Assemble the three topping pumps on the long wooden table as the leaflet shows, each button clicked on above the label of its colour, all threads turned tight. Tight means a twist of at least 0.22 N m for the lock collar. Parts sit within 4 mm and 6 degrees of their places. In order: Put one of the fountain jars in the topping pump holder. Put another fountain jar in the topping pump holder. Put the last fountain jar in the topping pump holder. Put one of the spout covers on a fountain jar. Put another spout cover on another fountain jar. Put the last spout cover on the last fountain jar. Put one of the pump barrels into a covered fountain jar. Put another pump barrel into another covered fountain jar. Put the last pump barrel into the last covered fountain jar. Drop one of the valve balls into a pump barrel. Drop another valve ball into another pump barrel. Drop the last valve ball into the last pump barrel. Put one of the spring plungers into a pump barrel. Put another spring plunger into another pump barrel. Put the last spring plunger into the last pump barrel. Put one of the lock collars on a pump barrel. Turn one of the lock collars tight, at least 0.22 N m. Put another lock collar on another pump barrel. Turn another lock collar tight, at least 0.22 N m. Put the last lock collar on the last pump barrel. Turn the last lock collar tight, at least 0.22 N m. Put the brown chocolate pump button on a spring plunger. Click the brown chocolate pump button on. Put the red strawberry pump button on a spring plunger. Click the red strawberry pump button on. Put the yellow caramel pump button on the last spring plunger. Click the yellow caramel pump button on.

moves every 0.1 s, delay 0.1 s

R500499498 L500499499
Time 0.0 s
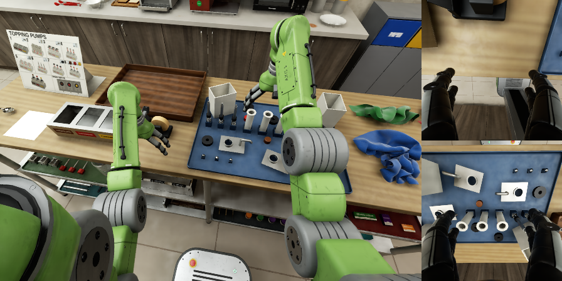C554 R551619370500600500401500516126t518426647i518574647m482574647r482426647e550579296 L439650349500600500599500484126t518574647i518426647m482426647r482574647e449609275 E509554

R500497498 L500497499
R500490499e500491502 L501490499e500491501
R501482499e500483502 L501482499e500483501
R501474498e500476502 L501474499e500476502
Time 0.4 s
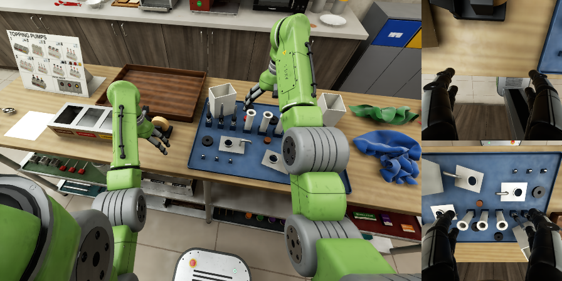C554 R550618370500600500401500516126t518426647i518574647m482574647r482426647e550578296 L439649349500600500599500484126t518574647i518426647m482426647r482574647e449608275 E509554

R501472497e500474502 L500472498e500475502
R500474498e500475502 L500473498e500475502
R500476499e500476502 L500475498e500476502
R500477499e500477502 L500477499e500477502
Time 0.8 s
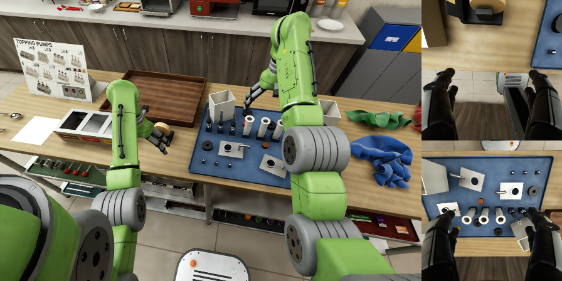C554 R550618370500600500401500516126t518426647i518574647m482574647r482426647e550578296 L439649349500600500599500484126t518574647i518426647m482426647r482574647e449608275 E509554

R501479499e500479501 L500479499e500479501
R501485498e500485501 L501485499e501483500
Re500492501 Le500491500
hold
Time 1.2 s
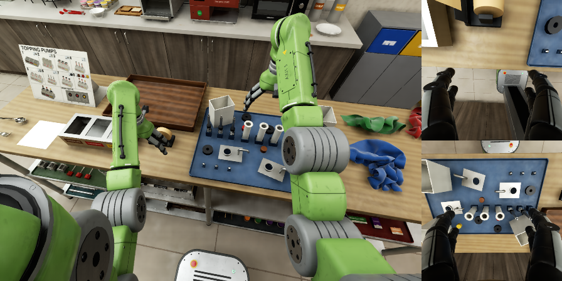C554 R551619370500600500401500516126t518426647i518574647m482574647r482426647e550578296 L439650349500600500599500484126t518574647i518426647m482426647r482574647e449608275 E509554

hold
hold
hold
R513501493500504500500t500504500i500496500m500496500r500504500
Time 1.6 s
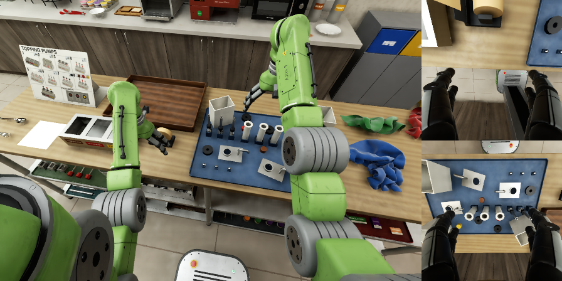C554 R551619370500600500401500516126t518426647i518574647m482574647r482426647e550578296 L439650349500600500599500484126t518574647i518426647m482426647r482574647e449608275 E509554

R528504488500509500500t500509500i500491500m500491500r500509500
R545507482500514500500t500512500i500488500m500488500r500511500
R555508478500516500500t500510500i500489500m500489500r500511500
R560509475500518500500t500507500i500491500m500491500r500509500
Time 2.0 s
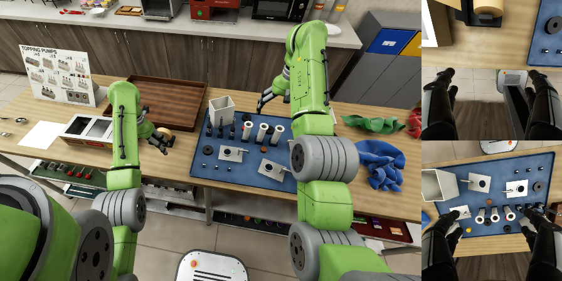C554 R566621364500600500405500532107t518438647i518561647m482561647r482438647e558582291 L439650349500600500599500484126t518574647i518426647m482426647r482574647e449608275 E509554

R560509474500519500500t500505500i500496500m500496500r500504500
R559509473500520500500t500501500i500500499m500500499r500500499
R558510471500520500500t500501501i500490501m500490501r500510501
R557510469499520500500t500498500i500499500m500499500r500501500
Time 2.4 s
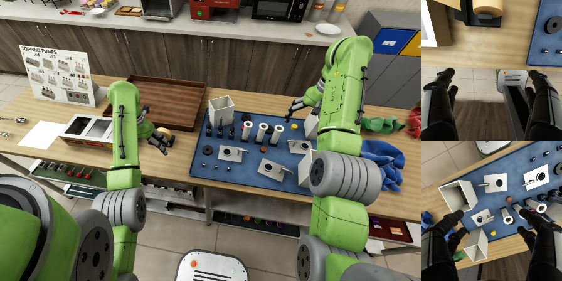C554 R590625354499600501418499557098t518442647i518556647m482556647r482444647e567588284 L439650349500600500599500484126t518574647i518426647m482426647r482574647e449608275 E509554

R556510467499520499500t500501500i500498500m500498500r500502500
R555510465500520499500t500511500i500487500m500487500r500513500e520507482
R553511462500520499500t500502499i500502499m500502499r500498499e518505481
R550510459499521500500e517504480
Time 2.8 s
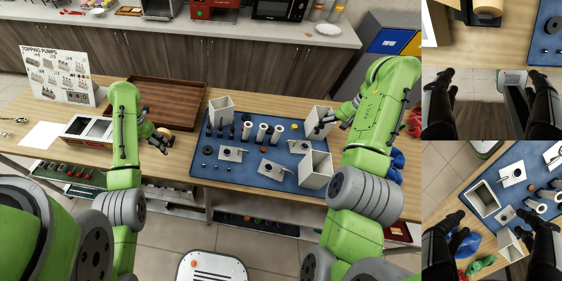C554 R613631340500600501438499578083t518449647i518547647m482547647r482452647e576591276 L439650349500600500599500484126t518574647i518426647m482426647r482574647e449609275 E509554

R548510457499521500500e517506481
R547510456500521499500i500504500m500504500
R546510455500521499500r500499500
R544510453499521499500
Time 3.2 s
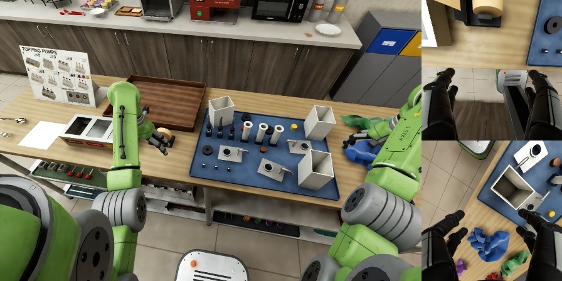C554 R633635322500600501464499593096t518444646i518556647m482556647r482444646e583595268 L439650349500600500599500484126t518574647i518426647m482426647r482574647e449609275 E509554

R543511452499521500500
R543510452499521500500
R543510452500520499500
R544509453500520499500
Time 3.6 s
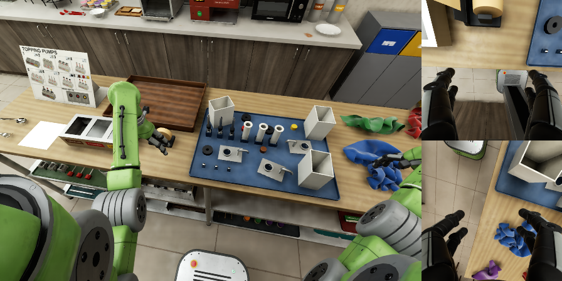C554 R651639303500600500493500600096t518444646i518556647m482556647r482444646e590599260 L439650349500600500599500484126t518574647i518426647m482426647r482574647e449609276 E509554

R546510455500519499500
R549508458499518499500e530498489
R550508460499517499500
R549507463500517499500
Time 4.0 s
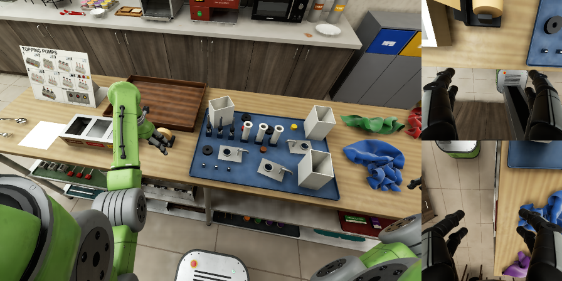C554 R671644286499600500519500598096t518444646i518556647m482556647r482444646e602599255 L439650349500600500599500484126t518574647i518426647m482426647r482574647e449609276 E509554

R546506466500515499500
R538504472500512499500
R527503480500509498500
R516502487500506498500
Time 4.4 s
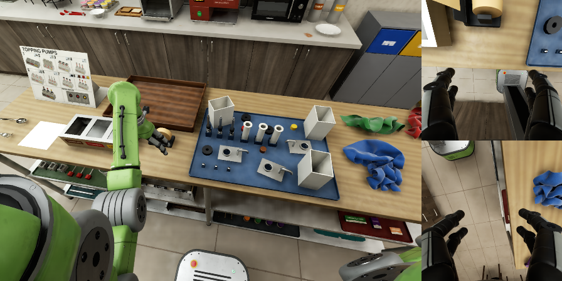C554 R686646274499600500536501593096t518444646i518556647m482556647r482444646e614596252 L438650349500600500599500484126t518574647i518426647m482426647r482574647e448609276 E509554

R509500493
R503499497500501499500
L498500499
hold
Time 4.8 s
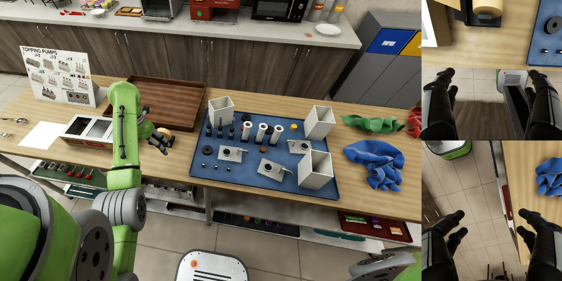C554 R689647272500600500539500592096t518444646i518556647m482556647r482444646e616595251 L438650349500600500599500484126t518574647i518426647m482426647r482574647e448609276 E509554

hold
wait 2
R498498499
R497497499
hold
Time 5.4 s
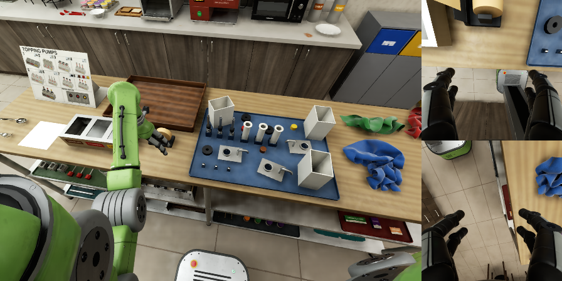C554 R689647272500600500539500592096t518444646i518556647m482556647r482444646e616596251 L438650349500600500599500484126t518574647i518426647m482426647r482574647e448609276 E509554

hold
hold
hold
B503504506
B508512516
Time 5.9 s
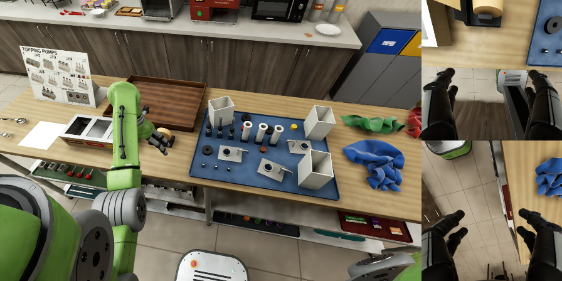C554 R689647272500600500539500592096t518444646i518556647m482556647r482444646e615596252 L438650349500600500599500484126t518574647i518426647m482426647r482574647e448609276 E509554

B513522528
B518530539
B523539550
B527546560
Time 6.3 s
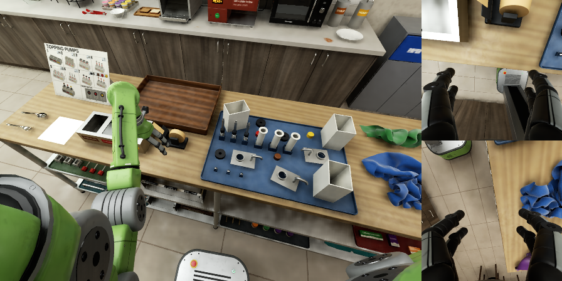C554 R688647273500600500539500592096t518444646i518556647m482556647r482444646e613596253 L437650350499600500599501484126t518574647i518426647m482426647r482574647e446609277 E509554

B530553568
B532556573
B534560577
B535562580
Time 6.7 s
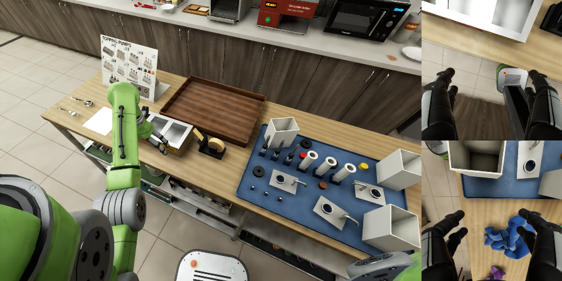C554 R689646272500600499539500592096t518444646i518556647m482556647r482444646e615595251 L438650349500600500599500484126t518574647i518426647m482426647r482574647e448609275 E509554

B535564582
B535562580
B533559576
B532555571
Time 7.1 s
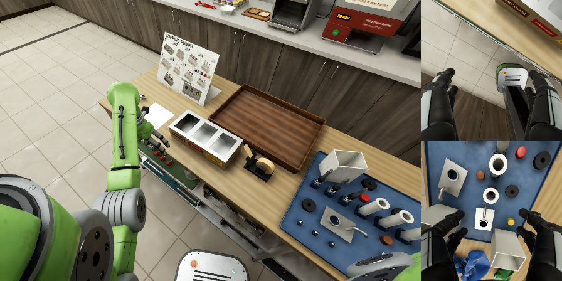C554 R689646272500600499539501592096t518444646i518556647m482556647r482444646e616595250 L438650349500600500599500484126t518574647i518426647m482426647r482574647e448609274 E509554

B528550564
B525543556
B521536548
B517527536
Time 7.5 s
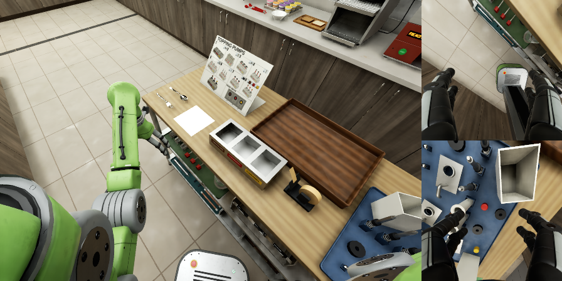C554 R690646271500600499539500592096t518444646i518556647m482556647r482444646e617595250 L439650348500600500599500484126t518574647i518426647m482426647r482574647e450608274 E509554

B512519525
B506509512
hold
hold
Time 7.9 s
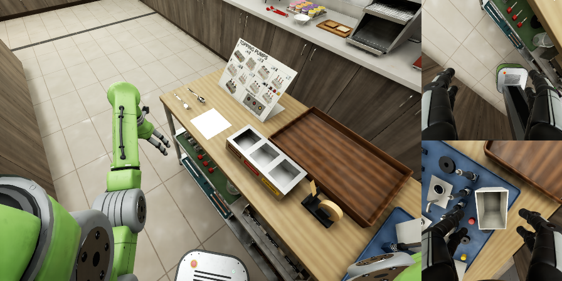C554 R690646271501600499539501592096t518444646i518556647m482556647r482444646e617595250 L439650348500600500599500484126t518574647i518426647m482426647r482574647e450608274 E509554

hold
hold
hold
hold
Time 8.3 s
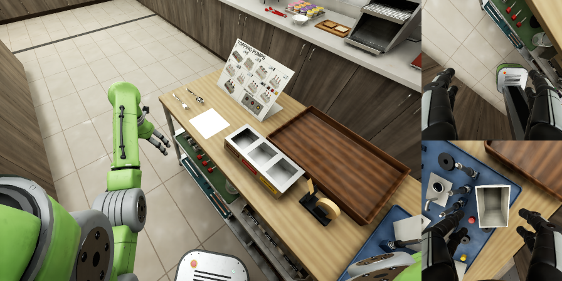C554 R689647273500600500539500592096t518444646i518556647m482556647r482444646e615595252 L438650350500600500599500484126t518574647i518426647m482426647r482574647e447609276 E509554

hold
hold
hold
hold
